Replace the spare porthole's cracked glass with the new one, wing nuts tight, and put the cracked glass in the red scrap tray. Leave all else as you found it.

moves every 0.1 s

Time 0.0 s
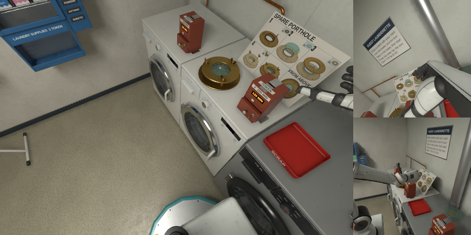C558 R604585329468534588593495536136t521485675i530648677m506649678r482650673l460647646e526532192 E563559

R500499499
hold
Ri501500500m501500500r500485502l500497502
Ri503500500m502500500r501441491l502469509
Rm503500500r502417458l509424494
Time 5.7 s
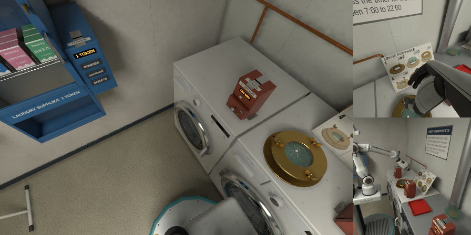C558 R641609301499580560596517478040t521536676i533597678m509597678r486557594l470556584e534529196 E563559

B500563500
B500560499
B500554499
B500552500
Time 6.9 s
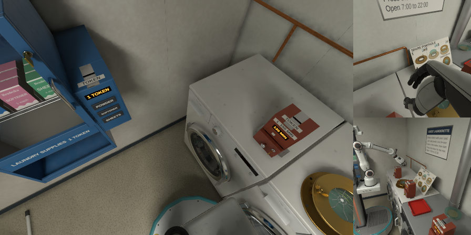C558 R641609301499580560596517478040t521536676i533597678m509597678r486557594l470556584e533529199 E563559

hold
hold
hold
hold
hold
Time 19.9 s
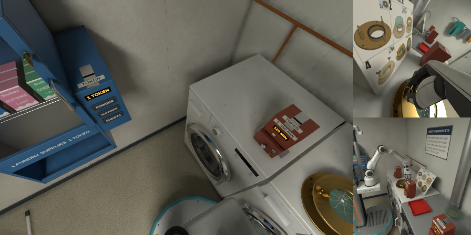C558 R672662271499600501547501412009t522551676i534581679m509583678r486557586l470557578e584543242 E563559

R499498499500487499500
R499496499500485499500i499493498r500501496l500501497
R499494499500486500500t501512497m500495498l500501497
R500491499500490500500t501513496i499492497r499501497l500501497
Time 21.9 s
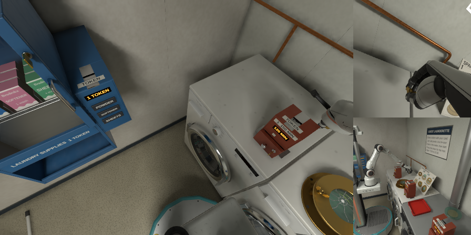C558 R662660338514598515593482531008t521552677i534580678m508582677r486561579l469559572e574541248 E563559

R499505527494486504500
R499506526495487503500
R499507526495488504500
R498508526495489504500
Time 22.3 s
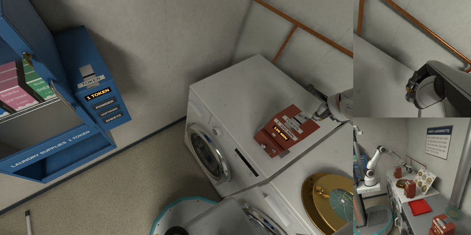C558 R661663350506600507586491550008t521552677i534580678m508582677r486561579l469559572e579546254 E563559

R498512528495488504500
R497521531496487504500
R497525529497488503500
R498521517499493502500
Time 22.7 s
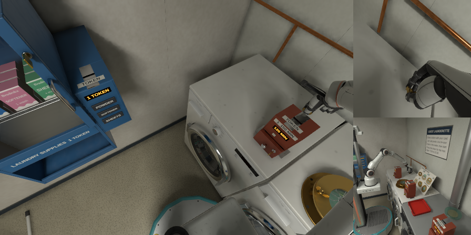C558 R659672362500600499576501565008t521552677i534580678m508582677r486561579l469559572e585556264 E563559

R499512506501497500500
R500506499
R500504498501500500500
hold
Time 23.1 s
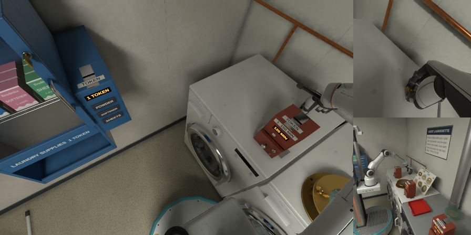C558 R659676364500600499574501567008t521552677i534580678m508582677r486561579l469559572e586559266 E563559

hold
hold
E488498
E464493
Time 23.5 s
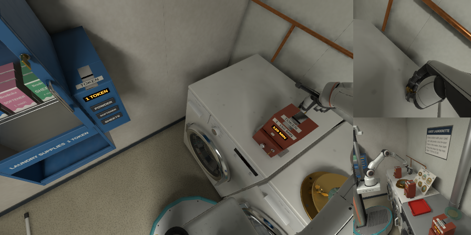C558 R656676368499600499572501569009t521552677i534580678m508582677r486561579l469559572e585559268 E562559

E432487
E400481
E374476
E357473
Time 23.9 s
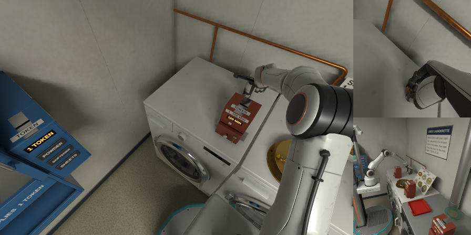C554 R586678418500600499537501593009t521552677i534580678m508582677r486561579l469559572e563561298 E537554

E351472
E357473
E376477
E405482
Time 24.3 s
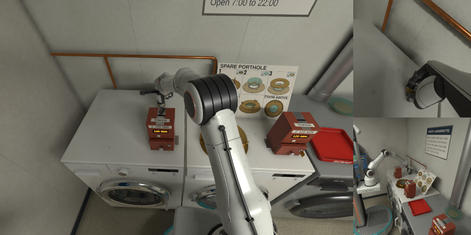C547 R466680432500600499479501598009t521552677i534580678m508582677r486561579l469559572e515563319 E503547

E440489
hold
hold
hold
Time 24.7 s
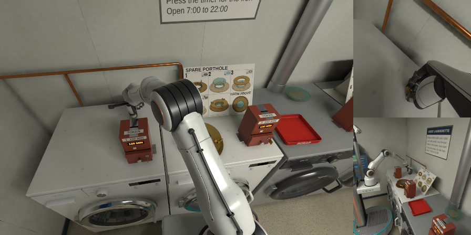C545 R436680424500600499464501593009t521552677i534580678m508582677r486561579l469559572e501563320 E494546

hold
Rr501500500
Rt503514496r500501500l499500500
Rt503512496m500495498
Rt501505499i499497499m500498499r500500499
R501500499t500499500i500501500m500501500r501499500
Rt500499500m500501500
Rt500498500i500502500m500502500r499500500l501500500
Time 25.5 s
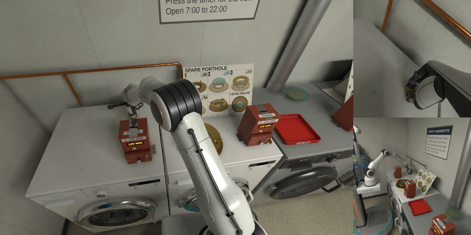C545 R436680424500600499464501593011t521550677i534582678m508584678r487561579l468559572e501563320 E494546

Rt500498500i500502500m500502500r499500500
Rt500495500i500505500m500504500r499500501l501500501
Rt500488500i500513500m500510500r500496504l501497504
Rt501482500i500516499m500513500r500497509l501497508
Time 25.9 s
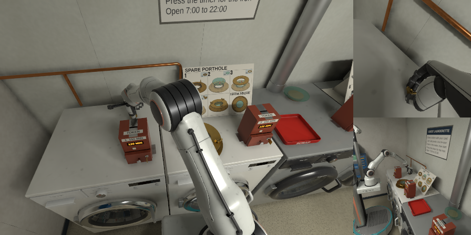C545 R436680424500600499464501593022t521546676i534587678m508590678r486559581l469558574e501563320 E494546

Rt501483500i499517499m500508500r500499506l501499505
Rt501488500i500508500r500500504l501500502
Rt500493500i500499501r500500503l501500502
Rt500506499i500499500m501499499r500499506l501499505
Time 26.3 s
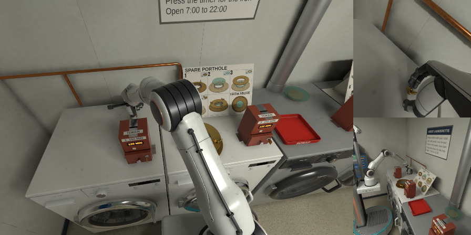C545 R436680424500600499464501593050t522529676i533602678m508598678r486557588l469556579e501563320 E494546

Rt501522497i499494499m500493498r499500502l501500502
Rt502534493i499489497m500488496r499501497l500501497
Rt502532491i499487497m499487496r500500496l501501496
Rt499485504i501502502m500507503r500500504l500499504
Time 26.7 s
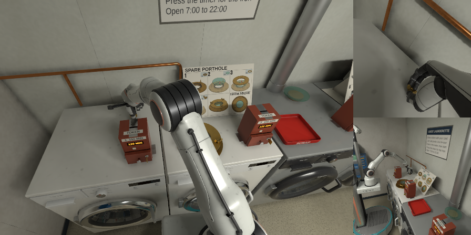C545 R436681424500600499464501593010t524559671i532591675m508589675r486558588l470557579e501563320 E494546

R501497499t497474506i501507503m501510504r500499504l501498504
R501496499t497473505m501511503r500500503l500499504
R501493499t499492501i501503500m500503500r500500501
R501489499t500501500i500501500m500499500
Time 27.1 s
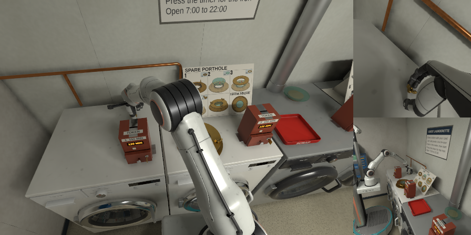C545 R436680424500600499464501593046t521532677i534598678m509599678r486557593l470555584e501563320 E494546

R507483495501498500500i500499500r500500501
R515478489501495501500i500499500m500499500
R524476482502493501500t500501500
R531476478503491501500
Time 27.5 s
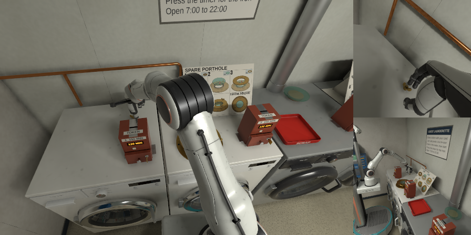C545 R441671420499600502458498591041t521535677i534597678m509597678r486557594l470555584e507555314 E494546

R530481477503490501500
R524487482502492501500
R519492486502494501500
R518493488502494501500
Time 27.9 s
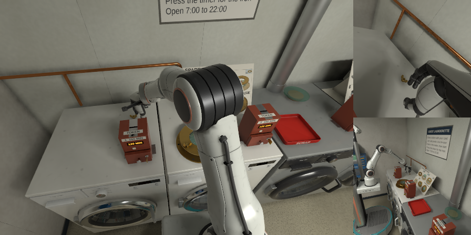C545 R452665412497600507447493585041t521535677i534597678m509597678r486557594l470555584e515546306 E494546

R518493487502494501500
R518493487502494500500
R519493486502493500500
R519494486502493500500
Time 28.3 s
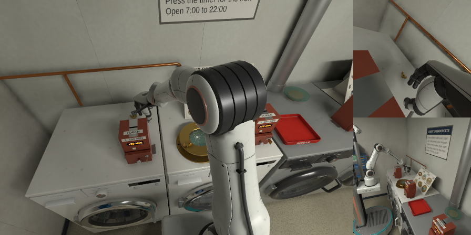C545 R459662407496599510440489579041t521535677i534597678m509597678r486557594l470555584e521542300 E494546

R520494486502493500500
R519494485502492500500
R526492481503490499500
R535491474503486498500
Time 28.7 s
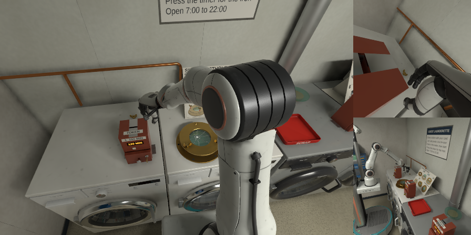C545 R467659401494599514431486571041t521535677i534597678m509597678r486557594l470555584e526538294 E494546

R542489468502482497500
R544489467500481496500
R544491468497482495500
R544493469494482494500
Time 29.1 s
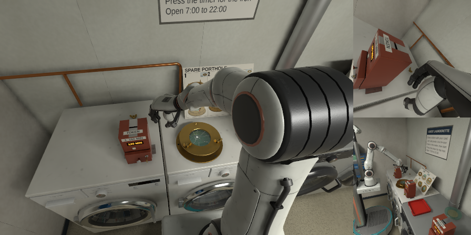C545 R485654388495599516414487550041t521535677i534597678m509597678r486557594l470555584e534534283 E494546

R545495469492483494500
R545496469491484494500
R544498469492485495500
R545502469492486496500
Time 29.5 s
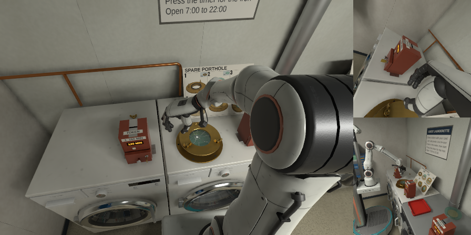C545 R503652374498600507404496528041t521535677i534597678m509597678r486557594l470555584e538533279 E494546

R540508472493489497500
R531513478495492497500
R520512486496495498500
R509506494
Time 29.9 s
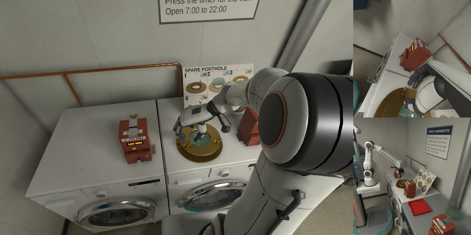C545 R516656365499600501401499516041t521535677i534597678m509597678r486557594l470555584e540533280 E494546

R503502498498499498500
hold
hold
hold
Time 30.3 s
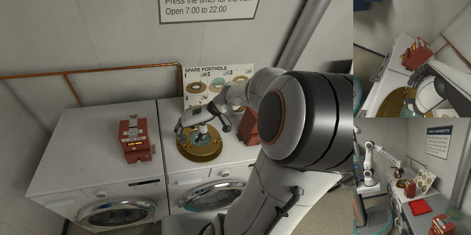C545 R517657365501600500401501515041t521535677i534597678m509597678r486557594l470555584e540534280 E494546

R489500496
R479501493
R477503493
R482507495
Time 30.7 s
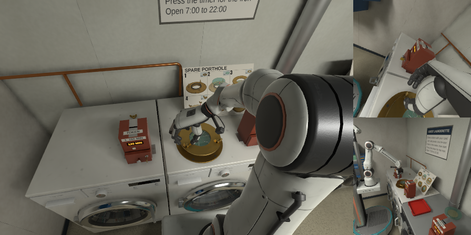C545 R510657363501600499401501515041t521535677i534597678m509597678r486557594l470555584e538533279 E494546

R494519498
R505527503
R511520514
R510507523
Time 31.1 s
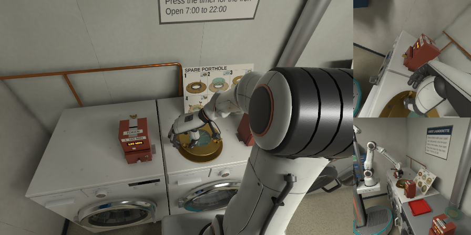C545 R510666365501600499401501515041t521535677i534597678m509597678r486557594l470555584e539535286 E494546

R495499527
R479499524
R468499504
R469499482t499503499
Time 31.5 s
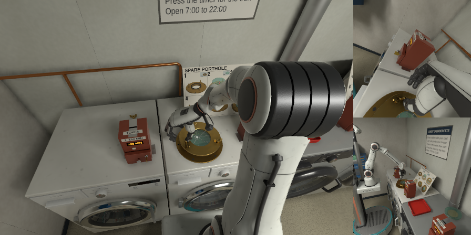C545 R503666372501600499401501515043t520533677i534597678m509597678r486557594l470555584e537537292 E494546

R487498467t500504499
R509498464
R528499477t503502500
R536500498
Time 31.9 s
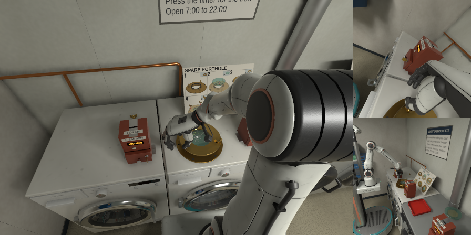C545 R505666361501600501401501515036t520540676i534597678m509597678r486557594l470555584e538534283 E494546

R527500521t502497501
R511500535t500495501
R487500532
R470499518t497497500
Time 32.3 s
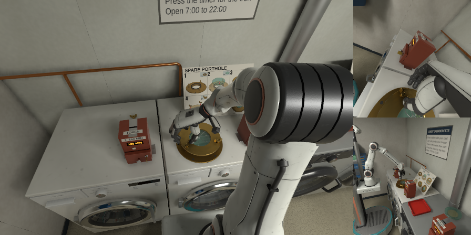C545 R509666372500600499401500516043t524534677i534597678m509597678r486557594l470555584e539537292 E494546

R467499493t497501500
R475498473
R497498465t501504500
R519499468t503504500
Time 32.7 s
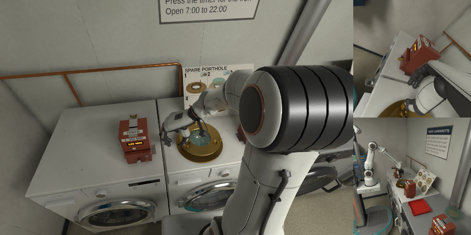C545 R500666364502600500401502515041t518535677i534597678m509598678r486557594l470555584e537535285 E494546

R533500488t503501500
R535500510t503498500
R520500530
R499500536t499496500
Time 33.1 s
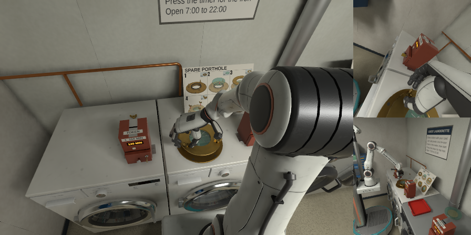C545 R511665367500600500401500515039t525537677i534597678m509597678r486557594l470555584e539535288 E494546

R477500525t497497500
R465499506t497500500
R470498482t497503500
R485498466
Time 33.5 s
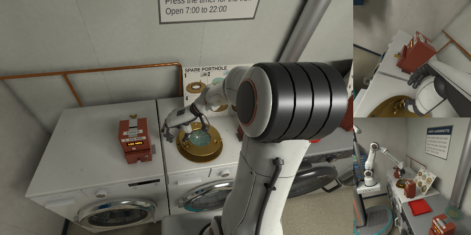C545 R501666370502600499401502515044t519532677i534597678m509598678r486557594l470555584e537536290 E494546

R509498465t501504499
R528499476t504502500
R535500500
R530500521t502497501
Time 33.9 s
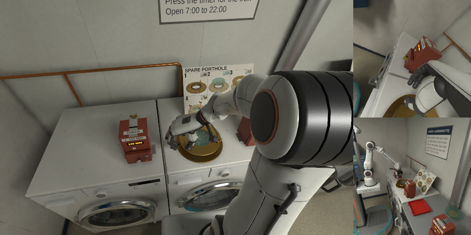C545 R508665362500600501401500515037t522539676i534597678m509598678r486557594l470555584e538534283 E494546

R510500534
R487500533t498496500
R469500516
R464499495t497501500
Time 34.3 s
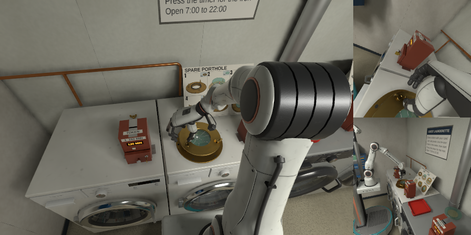C545 R505666373501600499401501515044t522532677i534597678m509598678r486557594l470555584e538537292 E494546

R477498473
R497498463t501504500
R520499471t503504499
R533500487
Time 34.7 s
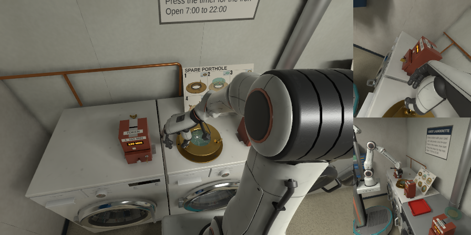C545 R503665362501600500401501515038t520538676i534597678m509598678r486557594l470555584e537534283 E494546

R529500508t503498500
R519500520t501496501
R506500521t499495501
R499500515
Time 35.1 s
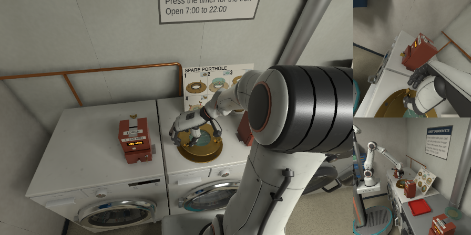C545 R511665367500600500401500515040t523536676i534597678m509598678r486557594l470555584e539535287 E494546

R497499506t498498500
R499499502t499500500
Rt499501500
hold
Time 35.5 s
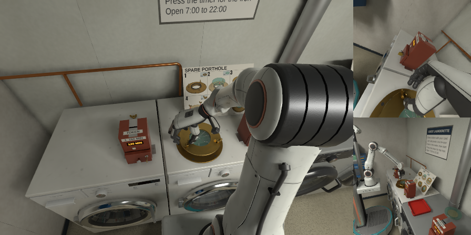C545 R510665369501600499401501515041t522535677i534597678m509598678r486557594l470555584e539536289 E494546

hold
R506502494500505500500t500504500i500496500m500496500
R511504489500510500500t500505500i500495500m500495500
R510503489500513500500t500505500i500495500m500495500
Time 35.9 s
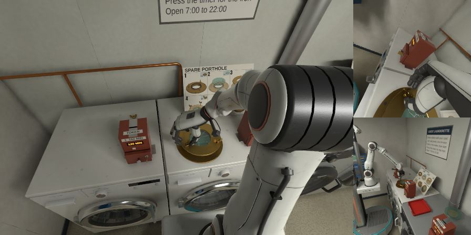C545 R512666367501600499403501522034t522538677i534594678m509594678r486557594l470555584e539535286 E494546

R506502493500512500500t500504500i500495500m500495500
R503501497501507500500t500504500i500495500m500495500
Rt500504500i500494500m500495500
R501499499500500500500t500504500i500494500m500495500
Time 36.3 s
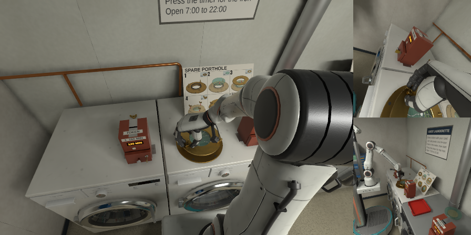C545 R514667366501600500406500534023t522544677i534587678m509588678r486557594l470555584e539534282 E494546

Rt500504500i500494500m500495500
Rt500504500i500494500m500495500
Rt499505500i500494500m500495500
Rt499505500i500494500m500494500
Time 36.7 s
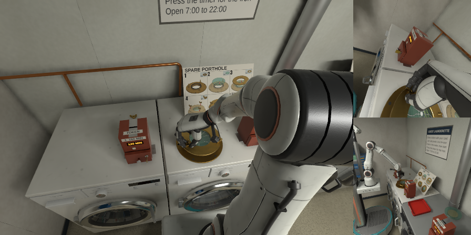C545 R514667365500600500406501533012t522548677i534580679m509582678r486557594l470555584e539534282 E494546

Rt500502499i499498499m500498499
Rt501507497i498496498m500497497r500501497l501500498
Rt501513495i498494497m500495496r500500496l501501496
Rt501514496m499494497r500500496
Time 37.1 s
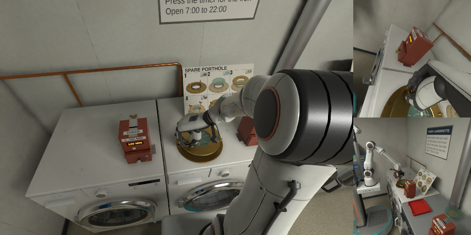C545 R514667365501600500406501533009t522550676i534579678m509581678r486557591l470556582e539534282 E494546

Rt501512497r500500496l501501496
R500499500r500500496l501501497
Rr500501496l501501497
Rr500501496l500501497
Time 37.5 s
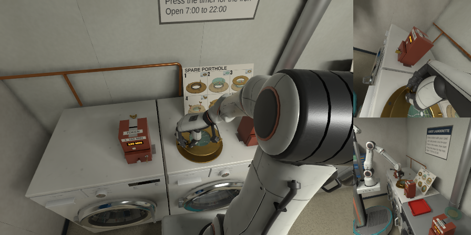C545 R514667365501600500406501533009t522550676i534579678m508581677r486557586l470557578e539534282 E494546

hold
R500499500500496500500r499501496l500501497
R500499500500489500500
R500498500500485500500r499501497l500501497
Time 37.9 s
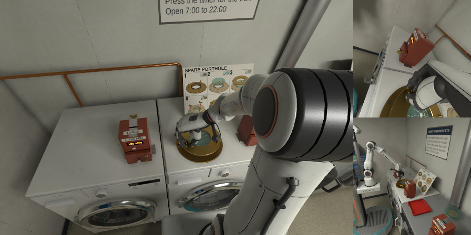C545 R514667365501600500404501526009t522550676i534579678m508581677r486559582l470559574e539535284 E494546

R501495500500485500500
R501493500500488500500r500502498
R500490499500492500500
R496488505500495500500
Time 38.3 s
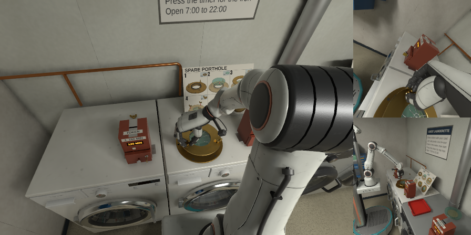C545 R514664365501600500400501509009t522550676i534579678m508581677r486560580l469559572e540535287 E494546

R490485514501497500500
R482484525503498501500
R473485532506498502500
R465490534508497503500
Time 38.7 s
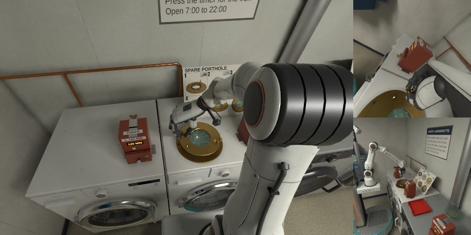C545 R506658375500600505400499505009t522550676i534579678m508581677r486560579l469559572e538536290 E494546

R460494535509496503500
R458499533508496503500
R457504530506496503500
R454508529503496502500
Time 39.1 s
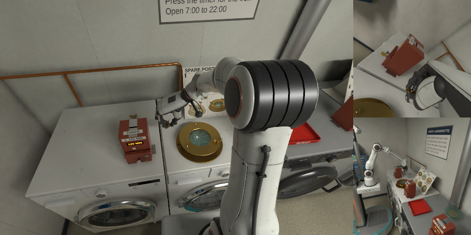C545 R488658390496599514400496498009t522550676i534579678m508581677r486560579l469559572e533540300 E494546

R454512527499496500500
R454517523495496499500
R453523519493496498500
R460529508493497498500
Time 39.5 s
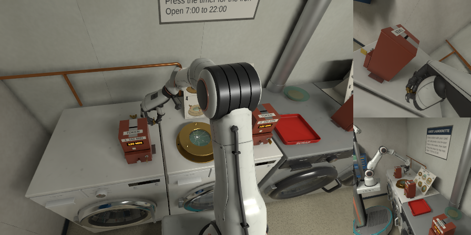C545 R468665400499600506400499492009t522550676i534579678m508581677r486560579l469559572e524551316 E494546

R472535492495497498500
R485532486497498499500
R494523489
R500512495
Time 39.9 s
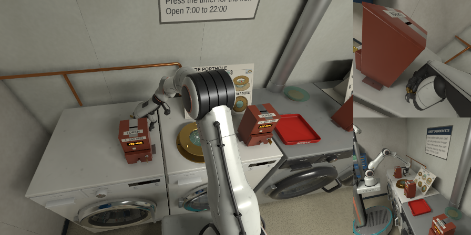C545 R460678397502600500401502489009t522550676i534579678m508581677r486560579l469559572e519558323 E494546

R501507497
R501503499
hold
hold
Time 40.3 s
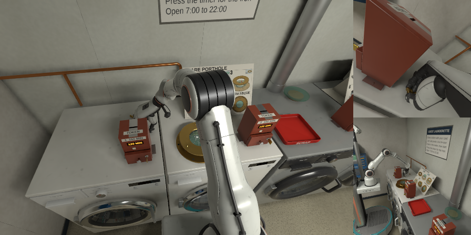C545 R460680396501600500401501490008t522550676i534578678m508581677r486560579l469559572e518558323 E494546

Rt500506498i499497499m500497499
R501500499t500499500i500499500m500499500
R501499499i500501500m500501500
R501497499t500499500i500502500m500502500
